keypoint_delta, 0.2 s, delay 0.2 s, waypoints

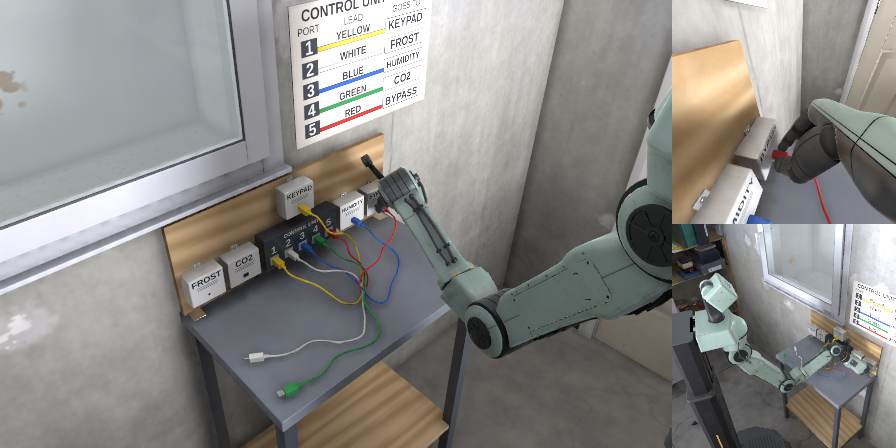R 113 765 1163, -41 78 47, 77 3 63, 2, tips 17 42 147, 22 72 151, 8 54 76, -14 52 67. Base. Camera 834, -1 58 82, 100 1 0

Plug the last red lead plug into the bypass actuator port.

R499497500498500497505500503t500497499i500501499m500500500r500500500 B500500500
